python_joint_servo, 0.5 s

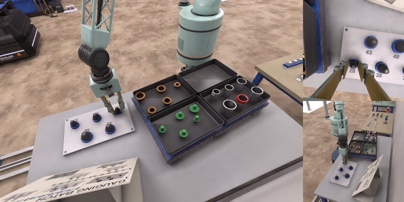R joints 152 59 92 -1 29 -62, -719 -396 43, 0 0 -100, -100 0 0, 37. Torso joints 223. Base. Camera -648 -920 666, 16 62 -77, 94 -32 -7
arm.servo_j([2.653, 1.026, 1.605, -0.009, 0.512, -1.076])
arm.gripper.move(0.037)
torso.move(0.223)
base.move(0.000, 0.000, 0.000)

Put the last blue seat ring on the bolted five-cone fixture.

arm.servo_j([2.655, 1.026, 1.607, -0.001, 0.508, -1.085])
arm.gripper.move(0.050)
